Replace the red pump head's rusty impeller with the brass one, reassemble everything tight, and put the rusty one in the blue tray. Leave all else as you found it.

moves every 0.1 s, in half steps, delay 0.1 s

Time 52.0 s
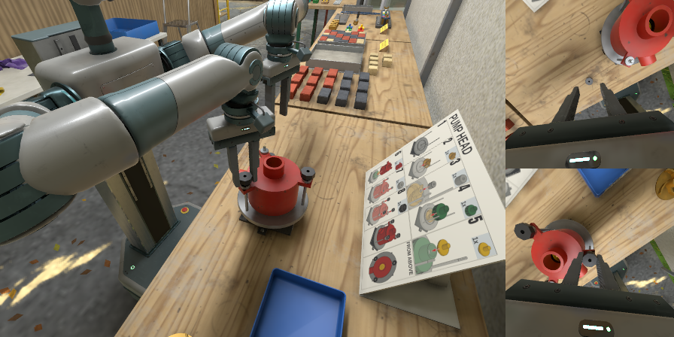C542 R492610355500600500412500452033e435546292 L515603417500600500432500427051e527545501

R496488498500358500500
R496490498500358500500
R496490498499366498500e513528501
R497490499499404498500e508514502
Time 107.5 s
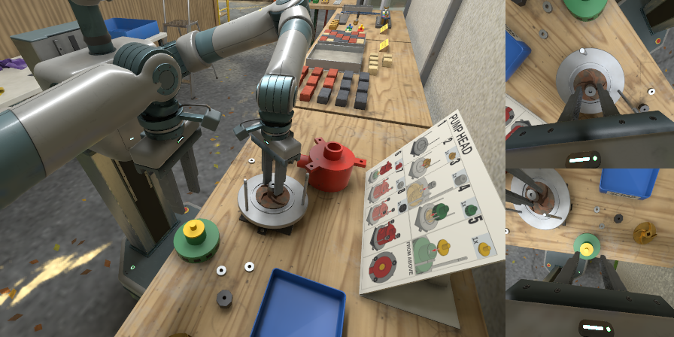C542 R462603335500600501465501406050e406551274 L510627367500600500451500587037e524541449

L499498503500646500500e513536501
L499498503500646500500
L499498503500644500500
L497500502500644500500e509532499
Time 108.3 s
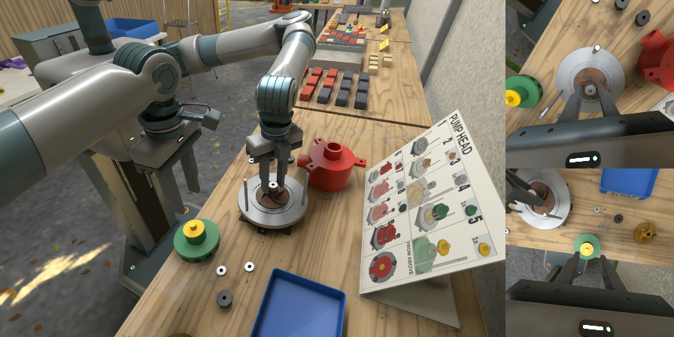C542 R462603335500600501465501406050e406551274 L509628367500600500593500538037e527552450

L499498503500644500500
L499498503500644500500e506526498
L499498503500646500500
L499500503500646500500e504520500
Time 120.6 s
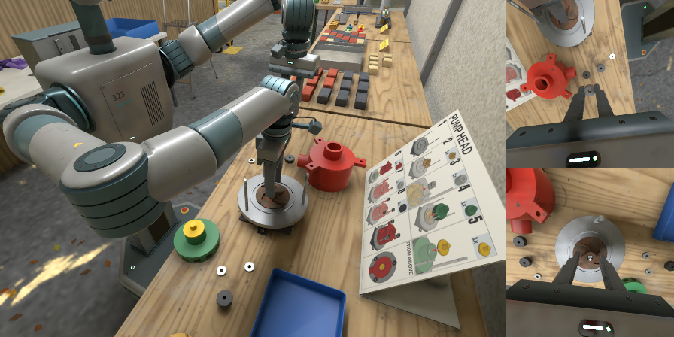C542 R510630368500600500465500406050e453561304 L525603421500600500412500548024e520532506

R496508500500500500460
R497502499500500500460
R497498499500500500460
hold
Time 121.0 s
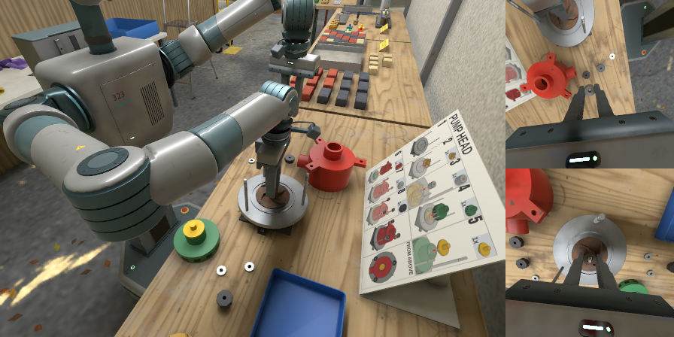C542 R510632368500600500465500406029e453562304 L525603422500600500412500548024e520532506

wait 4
R498492501
R498484501
R498474501
R498464501
R498454501
R497446502
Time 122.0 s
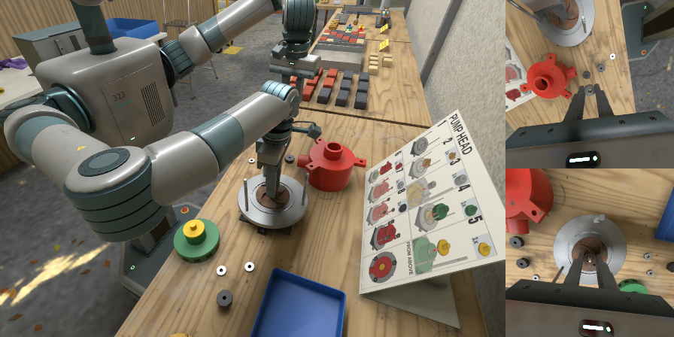C542 R510631367499600500465499406029e453562304 L525603421500600500412500548024e520532506

R497434502
R498426497
R500414481
R502436458
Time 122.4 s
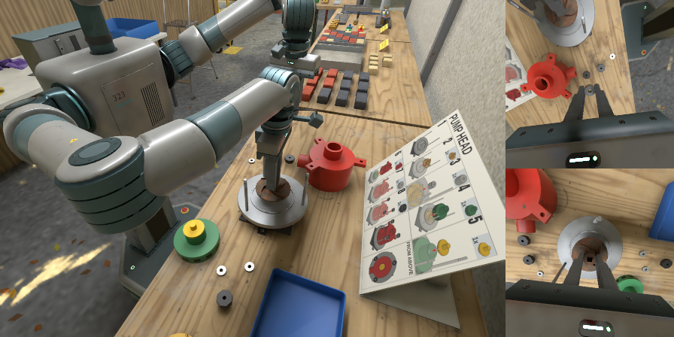C542 R510622368500600500465500406029e453557305 L525602421500600500412500548024e520532506

R508474424
R511498393
R514510367e455518448
R514514353e452520448
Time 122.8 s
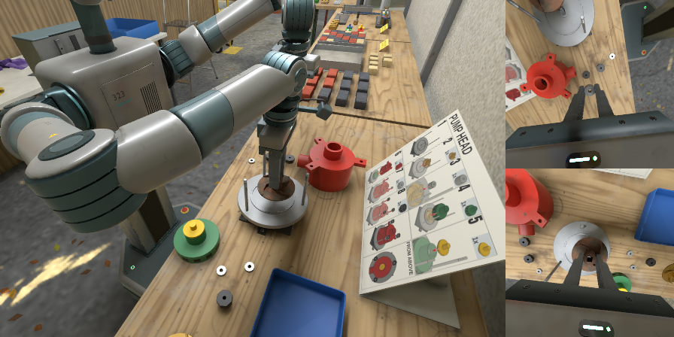C542 R511615357500600500465500406029e448555300 L525603422500600500412500548024e520532506

R514520348e450526449
R514526345e457528456
R516528344e464530463
R517530346e469528470
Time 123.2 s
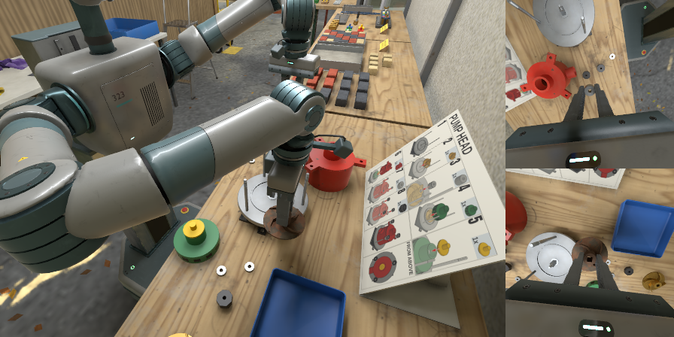C542 R515619332500600501465500406029e440559291 L525603421500600500412500548024e520532506

R515534350e479528478
R513534358
R512532378
R510526401
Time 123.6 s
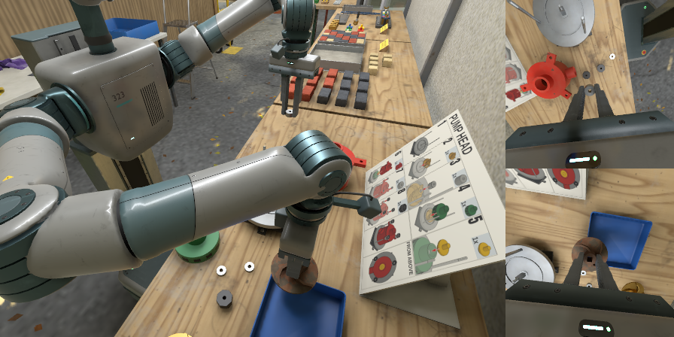C542 R518625307499600501465500406029e435563287 L525603421500600500412500548024e520532506

R508520431
R505512456
R502506477
hold
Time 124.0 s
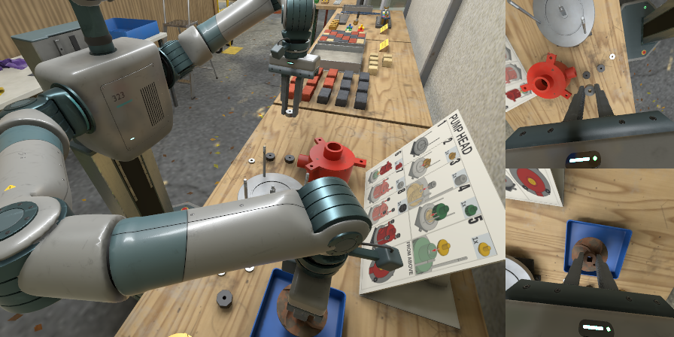C542 R520630292500600500465500406029e434566286 L525603421500600500412500548024e520532506

hold
hold
R492502498
R484510494
R473530484
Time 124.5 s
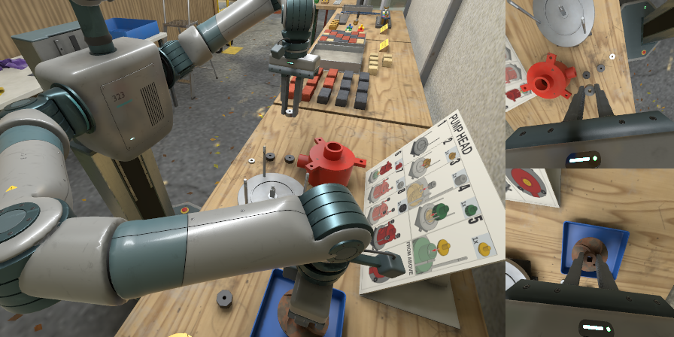C542 R520630291500600500465500406029e434567286 L525603421500600500412500548024e520532506

R470548479
R474556481
R484554489
R491542497
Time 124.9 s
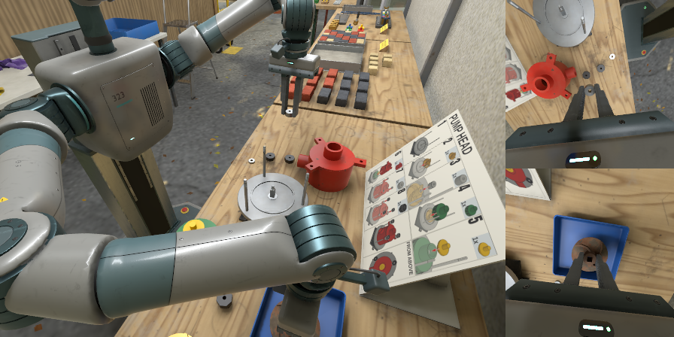C542 R516638288500600500465500406029e430571282 L525602421500600500412500548024e520532506

R496530500
R497516502
R497508502500500500516
hold
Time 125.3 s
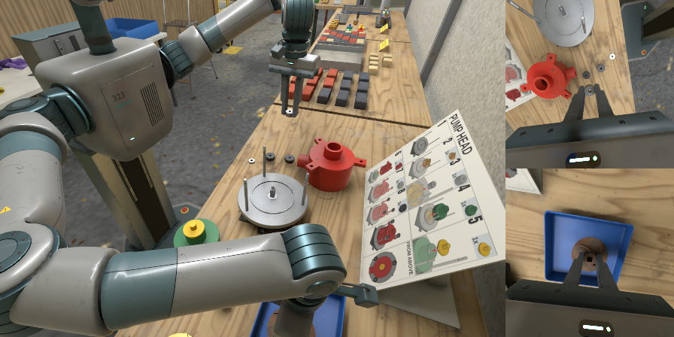C542 R515644287500600500465500406029e430574282 L525603421500600500412500548024e520532506

R498502501
hold
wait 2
R498488501
R498478501
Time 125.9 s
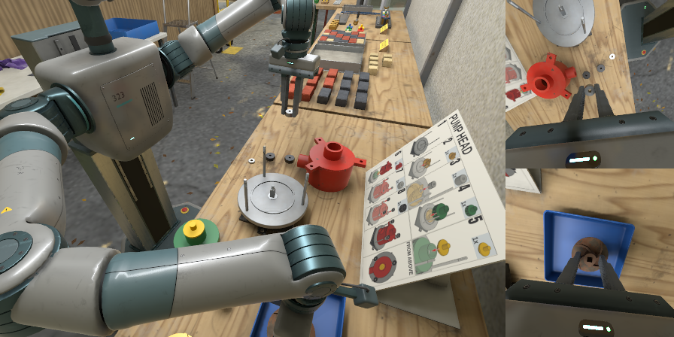C542 R515645287499600500465500406045e430574282 L525603421500600500412500548024e520532506

R493464500
R484458498499502498500
R460464493500508500500
R433474489500516500503
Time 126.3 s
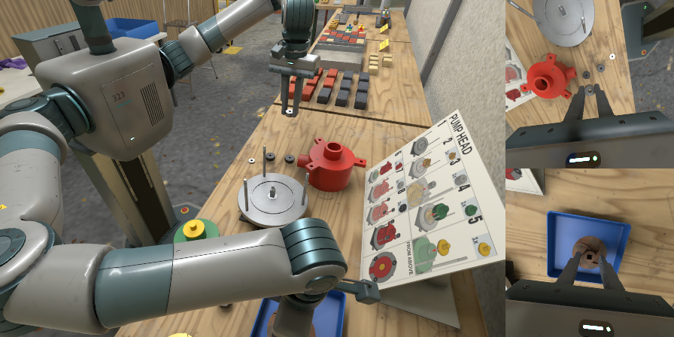C542 R514640287500600500464500407045e429572281 L525603421500600500412500548024e520532506

R400482479500528500500
R377488475502538499500e388492449
R359490470502544499500
R349494469503546501500
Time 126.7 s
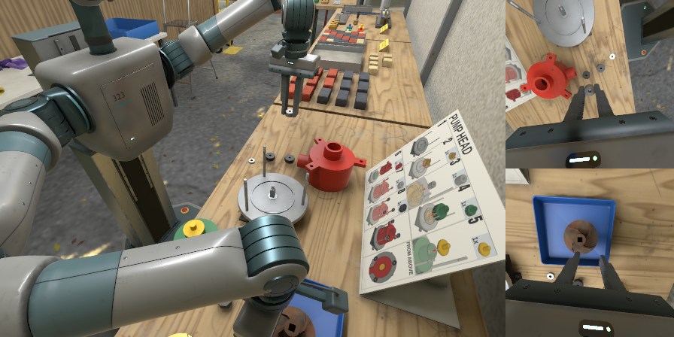C542 R500637284500600499452500412048e415570274 L525603421500600500412500548024e520532506

R349496469501546502500
R356498472501544502500
R375498476501538502500
R396498479501530502500
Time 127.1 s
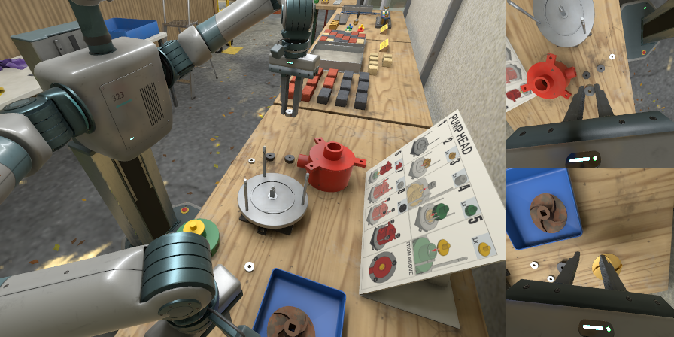C542 R476636278501600500431500428048e391570267 L525602421500600500412500548024e520532506

R425498487501520502500
R450498492
R473498499
hold
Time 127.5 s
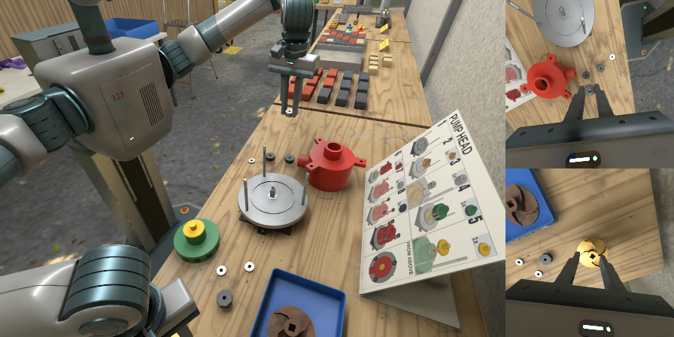C542 R461636275501600500421501438048e376572265 L524602421500600500412500548024e520532506

L499498503
R498498501
hold
hold
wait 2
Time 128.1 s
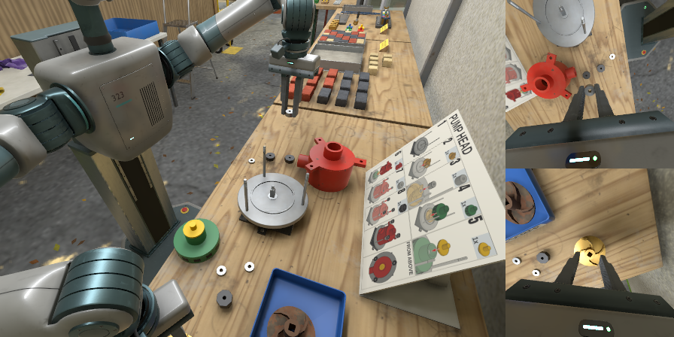C542 R460636275500600500421500439048e375572265 L525602421500600500412500548024e520532506

hold
R498506501
R498516501
R497530502
R497540502e504512500
R498540501e504510500
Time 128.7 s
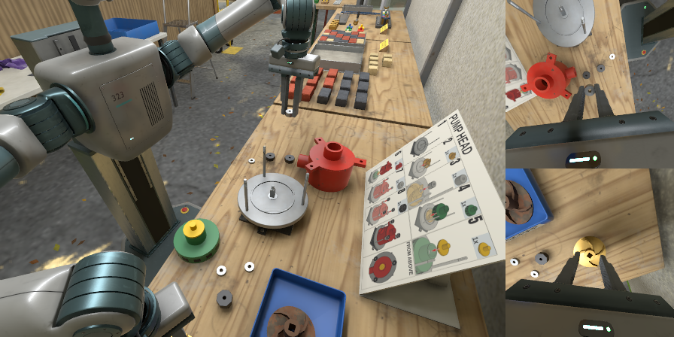C542 R460639275500600500421500439048e375573265 L525602421500600500412500548024e520532506

R498532501e507506500
R499518503
hold
hold
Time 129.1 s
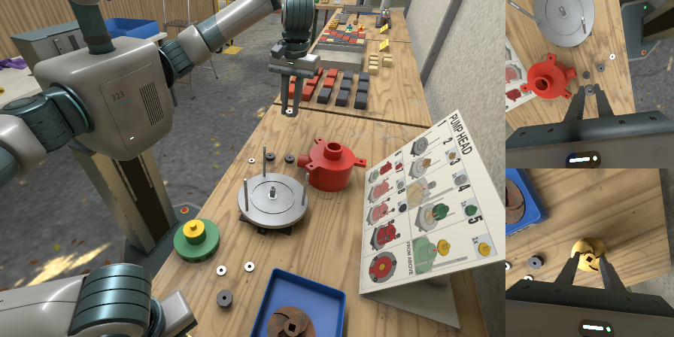C542 R459645275500600500421500439048e375574265 L525602421500600500412500548024e520532506

hold
R498498501500500500460
R498498501500500500460
R498498501500500500470
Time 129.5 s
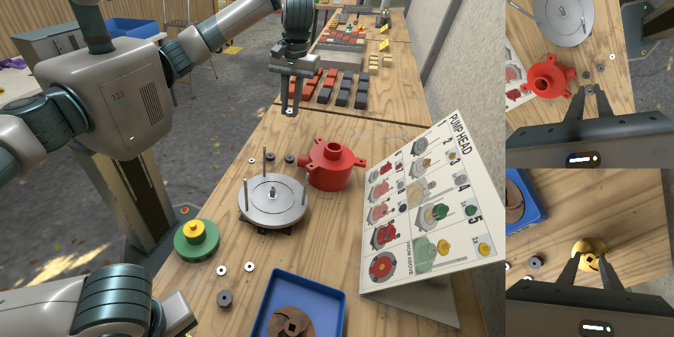C542 R460645275500600500421500439031e375574265 L525602421500600500412500548024e520532506

hold
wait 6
R499488503
R499478503
R503458508
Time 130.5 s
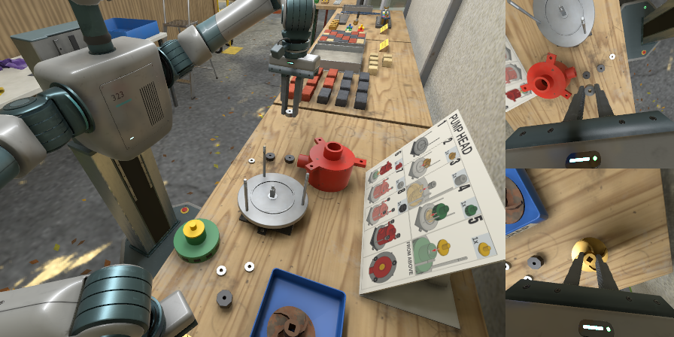C542 R459645275500600500421500439029e375574265 L525602421500600500412500548024e520532506

R508440519500502500500
R521420539499506498500
R532410560500510500500
R543404582500514500500
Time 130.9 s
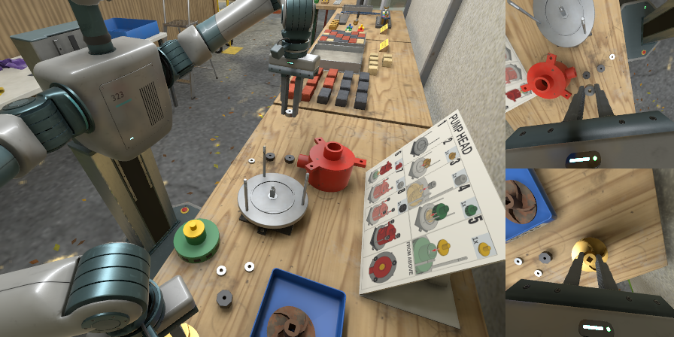C542 R461635278500600500420500440029e376572265 L525602421500600500412500548024e520532506

R550404596500516500500e580452513
R556404604500518500500e589444519
R557406611500518500500e595442525
R560412614500518500500e599440531
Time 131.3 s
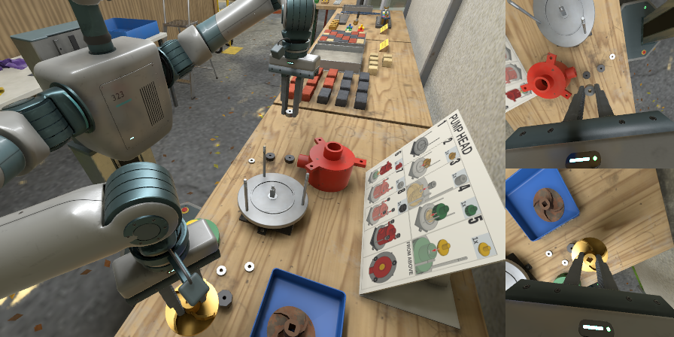C542 R470620294500600500415500448029e388564267 L525602421500600500412500548024e520532506

R561416616500518500500
R562420617500520500500
R563424619500520500500
R565430622499520498500
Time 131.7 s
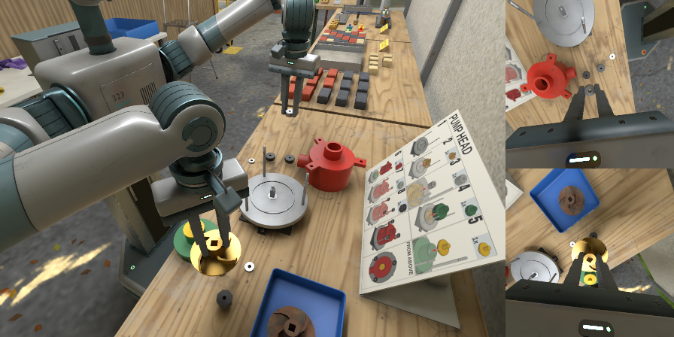C542 R481606313500600500409500458029e404554273 L525602421500600500412500548024e520532506

R564438625499518498500e605446566
R567446628501518497500e604448573
R568456630502518499500e603454578
R569470632502520499500e606464586
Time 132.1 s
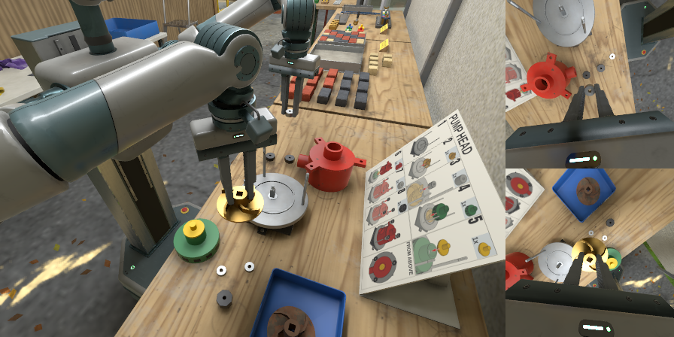C542 R492597334500600500405500469029e422545283 L525602421500600500412500548024e520532506

R569488629500520500500e603476588
R565516622499520498500e595492584
R557542611501518497500e584508574
R545572588502516499500e569528555
